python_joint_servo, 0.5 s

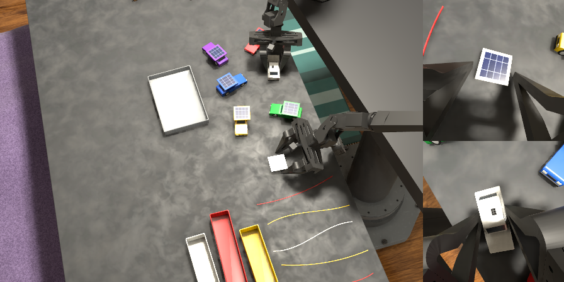R joints 37 10 128 32 21 124, 350 -203 839, 20 39 -90, 90 -43 2, 34. L joints 53 34 95 125 -31 84, 461 85 833, 63 -13 -77, -20 -98 0, 61. Camera 852 690 2202, -15 -47 -87, -92 38 -5
right.servo_j([0.646, 0.176, 2.234, 0.560, 0.365, 2.168])
right.gripper.move(0.034)
left.servo_j([0.919, 0.589, 1.655, 2.186, -0.540, 1.469])
left.gripper.move(0.061)

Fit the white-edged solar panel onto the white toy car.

right.servo_j([0.647, 0.178, 2.234, 0.547, 0.364, 2.179])
right.gripper.move(0.053)
